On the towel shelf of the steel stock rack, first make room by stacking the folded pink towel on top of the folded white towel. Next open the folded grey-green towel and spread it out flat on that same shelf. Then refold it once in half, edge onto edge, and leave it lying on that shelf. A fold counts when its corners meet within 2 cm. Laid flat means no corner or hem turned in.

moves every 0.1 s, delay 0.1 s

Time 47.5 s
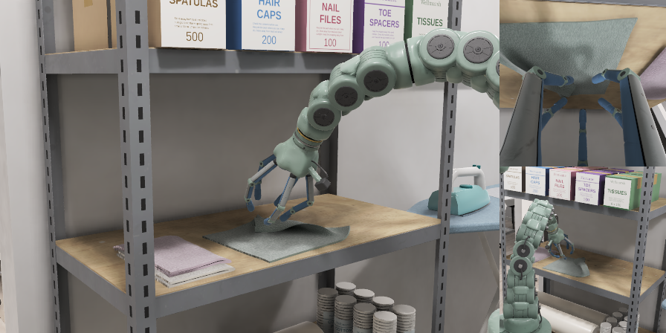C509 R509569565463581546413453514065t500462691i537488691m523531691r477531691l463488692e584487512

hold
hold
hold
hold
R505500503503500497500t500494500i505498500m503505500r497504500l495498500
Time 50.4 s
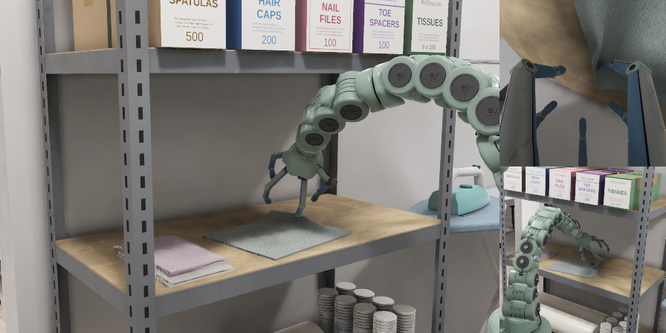C509 R526571616486567573403477502110t500439691i558481692m536549691r464549692l442481692e574498527

R501507531500500499500
R499509530499501498500
R501506528499502499500
R502496520503499502500
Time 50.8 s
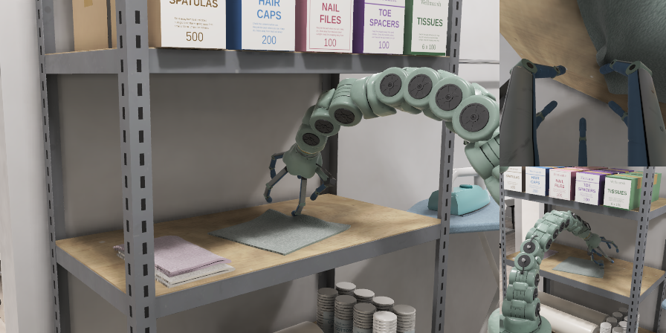C509 R526573629486568572403478502110t500439691i558481692m536549691r464549692l442481692e573504537

R504484510507496505500
R507476498508495506500
R508480487507496505500
R511483475e523480479
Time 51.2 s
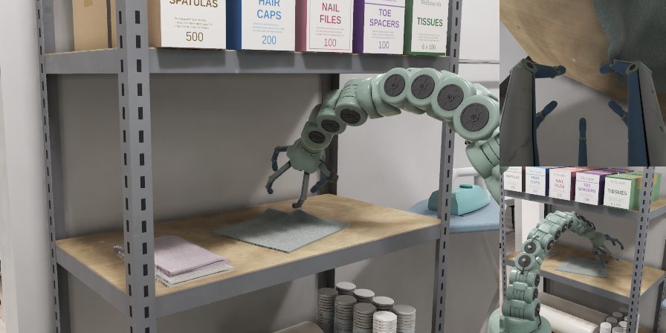C509 R528568635480562576404473497110t500439691i558481692m536549691r464549692l442481692e578503539

R514489468e520481477
R510493473e513485481
R507497483e507491488
R502498492498500500500e504496495
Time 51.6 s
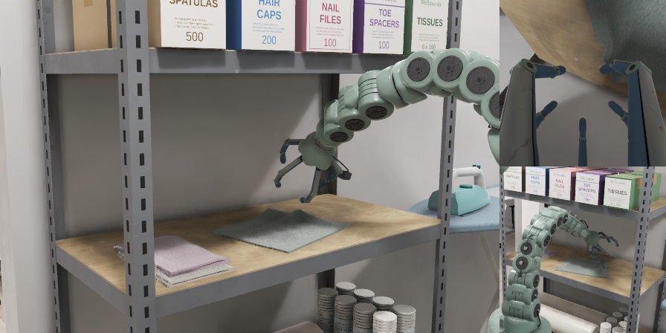C509 R532562624477558578405471494110t500439691i558481692m536549691r464549692l442481692e585495529

Re501499499
hold
hold
R498502493498500500500t500503500i497501500m498498500r502498500l502501500
